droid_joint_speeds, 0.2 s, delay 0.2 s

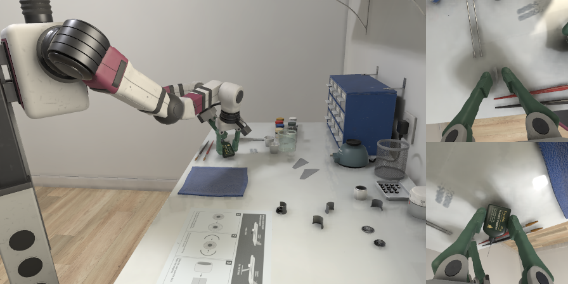R joints 50 -9 52 13 -91 122, 555 -47 36, 5 26 -97, -98 19 0, 43. L joints 52 -2 44 19 -67 -30, 635 90 34, 36 -33 -87, -67 -74 0, 20. Torso joints 721. Camera -72 -923 443, 51 79 -33, 83 -56 -6

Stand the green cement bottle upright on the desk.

[-0.33, 0.34, 0.42, 0.91, 0.14, -0.16, 0.65, -0.04, 0.06, 0.61, 0.01, -0.55, 0.14, 0.50, 0.000]
